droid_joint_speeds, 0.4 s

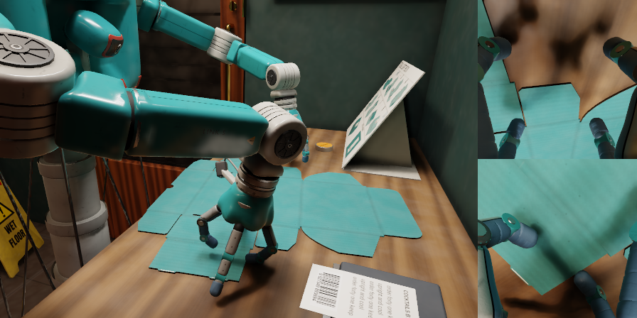R joints 55 35 -63 69 77 -91 41, 463 -225 11, -28 0 -96, 96 0 -28, 47, tips 0 -30 111, 90 0 114, 0 31 113, -92 0 112. L joints 56 42 -66 81 68 -66 -86, 531 203 30, 16 -16 -97, 70 71 0, 101, tips 0 57 123, 57 0 123, 0 -57 123, -57 0 124. Torso joints 479. Base. Camera 563 -654 340, -19 92 -35, 98 20 1

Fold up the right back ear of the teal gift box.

[0.06, 0.07, 0.06, 0.12, 0.05, -0.11, 0.07, 0.62, 0.000, 0.000, 0.000, 0.000, 0.000, 0.000, 0.000, 0.000, -0.004, 0.000, 0.000, 0.000, 0.08, 0.06, 0.04, 0.09, 0.07, -0.11, 0.03, 0.20, 0.000, 0.000, 0.000, 0.000, 0.000, 0.000, 0.000, 0.000, 0.000, 0.000, 0.000, 0.000, 0.000, 0.000, 0.000, 0.000]
